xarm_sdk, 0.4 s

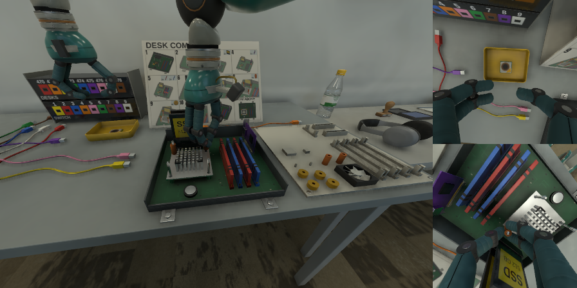R 488 -32 62, 1 0 -100, -70 71 -1, 2, tips 0 -9 146, 12 9 146, -12 11 146. L 647 263 125, 9 1 -100, 6 -100 -1, 33, tips 0 26 130, 12 -24 131, -12 -25 131. Base. Head -8 33. Camera 196 -13 235, 83 -12 -54, -14 -99 0
right.set_servo_cartesian([488.2, -31.8, 61.9, -179.6, 0.2, -135.4])
right.set_gripper_position(11)
right.move_thumb(0.0, -8.7, 145.6)
right.move_index(11.5, 9.1, 146.0)
right.move_middle(-11.5, 11.0, 146.5)
left.set_servo_cartesian([647.4, 263.4, 125.5, -179.5, -5.1, 3.5])
left.set_gripper_position(225)
left.move_thumb(0.0, 26.0, 130.1)
left.move_index(11.5, -24.5, 130.7)
left.move_middle(-11.5, -24.6, 130.9)
base.move(0.0, 0.0, 0.0)
head.move(-8.1, 32.9)

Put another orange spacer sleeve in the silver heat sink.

right.set_servo_cartesian([488.2, -31.8, 56.9, -179.6, 0.3, -135.4])
right.set_gripper_position(0)
right.move_thumb(0.0, -7.8, 145.3)
right.move_index(11.5, 9.5, 145.7)
right.move_middle(-11.5, 9.7, 146.1)
left.set_servo_cartesian([647.4, 263.4, 125.5, -179.4, -5.1, 3.6])
left.set_gripper_position(224)
left.move_thumb(0.0, 26.3, 130.1)
left.move_index(11.5, -24.1, 130.8)
left.move_middle(-11.5, -24.1, 130.8)
base.move(0.0, -0.2, 0.0)
